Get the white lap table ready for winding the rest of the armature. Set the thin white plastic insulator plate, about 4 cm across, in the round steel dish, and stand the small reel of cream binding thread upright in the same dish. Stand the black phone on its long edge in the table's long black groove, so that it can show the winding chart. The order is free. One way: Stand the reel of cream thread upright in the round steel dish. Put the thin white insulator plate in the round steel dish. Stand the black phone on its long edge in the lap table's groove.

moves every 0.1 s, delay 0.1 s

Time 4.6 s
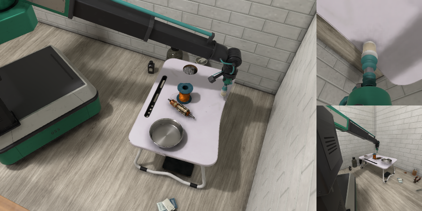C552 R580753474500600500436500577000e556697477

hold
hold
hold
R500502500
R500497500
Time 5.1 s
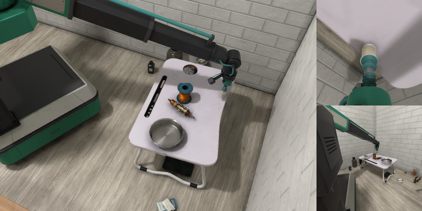C552 R580754474500600500436500577000e556698477

R500492500
R500485500
R500481500
R500476500
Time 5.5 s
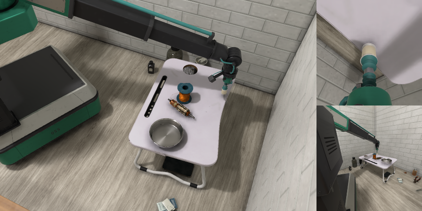C552 R580748474500600500436500577000e556693477

R500475499
R500484499
hold
hold
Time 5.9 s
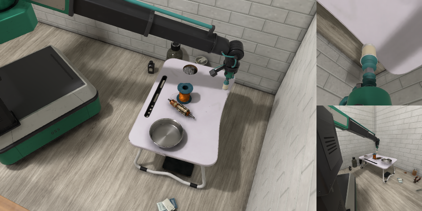C552 R580742474500600500436500577000e556687476

hold
R487499491
R474497481
R465495473
R461495471
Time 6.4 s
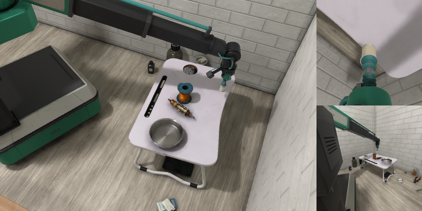C552 R575741470500600500436500577000e551686473

R460495470
R458494469
R460494469
R459495469
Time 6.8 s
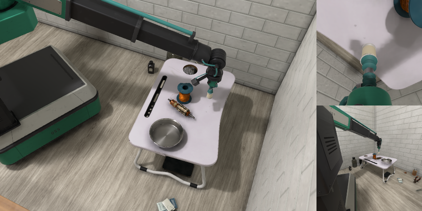C552 R555739455500600500436500577000e529683458

R460496469
R459497469
R459497469
R459498469
